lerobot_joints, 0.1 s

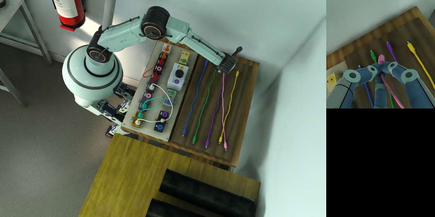R joints -2 27 80 43 63 41, 564 173 949, 7 61 -79, 53 -69 -49, 0, tips 0 -7 148, 9 4 149, -7 4 150. Torso joints 158. Base. Camera 436 -778 2196, -7 43 -90, 95 31 8
{"j1.pos": -2.0, "j2.pos": 27.0, "j3.pos": 79.7, "j4.pos": 42.7, "j5.pos": 63.2, "j6.pos": 40.8, "grip.pos": 0, "thumb_x.pos": 0.0, "thumb_y.pos": -7.0, "thumb_z.pos": 148.3, "index_x.pos": 8.6, "index_y.pos": 3.9, "index_z.pos": 148.8, "middle_x.pos": -6.6, "middle_y.pos": 3.9, "middle_z.pos": 149.6, "t1.pos": 158.3, "forward.pos": 0.0, "left.pos": 0.0, "turn_left.pos": 0.0}

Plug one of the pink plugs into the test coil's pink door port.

{"j1.pos": -5.3, "j2.pos": 16.4, "j3.pos": 91.1, "j4.pos": 30.4, "j5.pos": 58.7, "j6.pos": 49.3, "grip.pos": 2, "thumb_x.pos": 0.0, "thumb_y.pos": 5.9, "thumb_z.pos": 141.7, "index_x.pos": -9.3, "index_y.pos": -5.6, "index_z.pos": 138.9, "middle_x.pos": 11.4, "middle_y.pos": -6.1, "middle_z.pos": 138.6, "t1.pos": 158.3, "forward.pos": 0.0, "left.pos": 0.0, "turn_left.pos": 0.0}
